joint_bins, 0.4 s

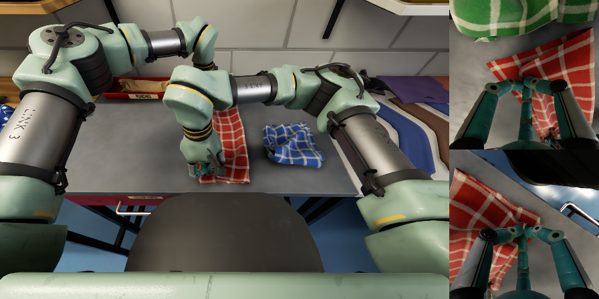R joints 90 4 -82 114 -128 120 158, 347 55 802, 0 -1 -100, -2 100 -1, 2, tips 0 -10 143, 5 5 142, -9 2 143. L joints 102 11 -106 65 -104 99 -57, 596 63 802, -1 0 -100, 21 -98 0, 2, tips 0 8 143, 2 -8 142, -10 1 144. Torso joints 175. Base. Head 0 52. Camera 102 1 1204, 62 0 -79, 0 -100 0

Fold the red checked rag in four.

127 127 128 127 128 126 127 30 128 128 128 128 128 128 128 128 128 127 132 128 131 127 126 131 39 128 128 128 128 128 128 128 128 128 128 128 128 128 128 128
